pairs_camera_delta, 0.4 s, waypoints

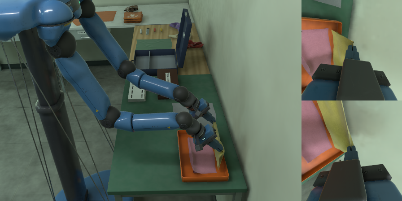R 303 208 1320, 74 56 37, 67 -61 -42, 2. L 307 96 1488, 74 56 37, 67 -60 -43, 2. Base. Camera 1070, -5 -83 -56

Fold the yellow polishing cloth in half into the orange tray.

R: position x=-1 y=+4 z=+3 grip=+1 | L: position x=-2 y=+4 z=+3 grip=+1 | base forward=+0 left=+0 turn_left=+0.0
